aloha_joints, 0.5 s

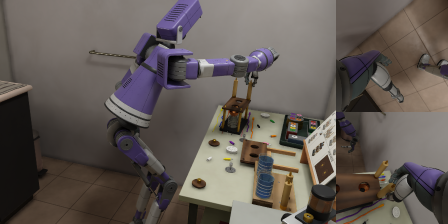R joints 118 11 -77 35 115 -85 -71, 633 -36 1012, 0 1 -100, -9 100 1, 32, tips 14 23 124, 23 70 125, 6 71 125, -10 40 66. L joints -4 24 13 63 43 -59 19, 17 366 485, -53 -61 -59, -30 -52 80, 96, tips 15 12 123, 21 -106 124, 4 -106 125, -13 -107 122. Torso joints 407. Base. Camera -553 -1482 1512, 38 85 -37, 92 -39 5
[-0.076, 0.413, 0.230, 1.098, 0.759, -1.025, 0.338, 1.00, 0.015, 0.012, 0.123, 0.021, -0.106, 0.124, 0.004, -0.106, 0.125, -0.013, -0.107, 0.122, 2.060, 0.194, -1.347, 0.605, 2.003, -1.484, -1.246, 0.34, 0.014, 0.023, 0.124, 0.023, 0.070, 0.125, 0.006, 0.071, 0.125, -0.010, 0.040, 0.066, 0.407, 0.000, 0.000, 0.000]

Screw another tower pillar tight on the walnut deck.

[-0.076, 0.414, 0.230, 1.097, 0.759, -1.025, 0.338, 1.00, 0.015, 0.012, 0.123, 0.021, -0.106, 0.124, 0.004, -0.106, 0.125, -0.013, -0.107, 0.122, 2.061, 0.196, -1.349, 0.609, 2.000, -1.480, -1.240, 0.25, 0.015, 0.027, 0.124, 0.023, 0.066, 0.125, 0.006, 0.067, 0.125, -0.010, 0.041, 0.066, 0.407, 0.000, 0.000, 0.000]
